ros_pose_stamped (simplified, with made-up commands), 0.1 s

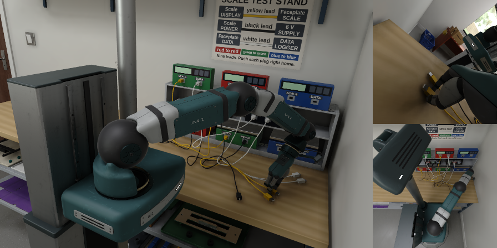R 366 446 15, -13 5 -99, -39 -92 0, 3, tips 15 34 124, 15 60 126, 6 44 71. Base. Camera 430 -447 584, -40 84 -37, 89 45 5
pose: {position: {x: 0.3658, y: 0.4463, z: 0.0153}, orientation: {x: -0.977, y: 0.199, z: 0.070, w: 0.014}}
gripper: {position: 0.0027}
thumb: {thumb_x: 0.0153, thumb_y: 0.0343, thumb_z: 0.1241}
index: {index_x: 0.0155, index_y: 0.0604, index_z: 0.1255}
middle: {middle_x: 0.0063, middle_y: 0.0435, middle_z: 0.0709}
base: {forward: 0.0000, left: 0.0000, turn_left: 0.000}

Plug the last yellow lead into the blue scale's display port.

pose: {position: {x: 0.3665, y: 0.4468, z: 0.0129}, orientation: {x: -0.978, y: 0.198, z: 0.068, w: 0.015}}
gripper: {position: 0.0000}
thumb: {thumb_x: 0.0162, thumb_y: 0.0431, thumb_z: 0.1218}
index: {index_x: 0.0174, index_y: 0.0490, index_z: 0.1220}
middle: {middle_x: 0.0063, middle_y: 0.0435, middle_z: 0.0679}
base: {forward: 0.0003, left: 0.0000, turn_left: 0.000}
